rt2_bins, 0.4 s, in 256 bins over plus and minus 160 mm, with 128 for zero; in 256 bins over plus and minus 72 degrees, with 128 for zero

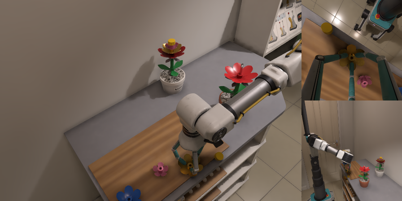R 416 -160 811, 0 0 -100, 6 100 0, 27, tips 0 -20 199, 17 9 199, -18 11 199. Base. Camera 153 191 1593, 55 -43 -71, -68 -73 -8

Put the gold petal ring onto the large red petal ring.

0 128 128 126 128 128 128 237 128 133 127 123 125 127 133 125 127 128 128 128
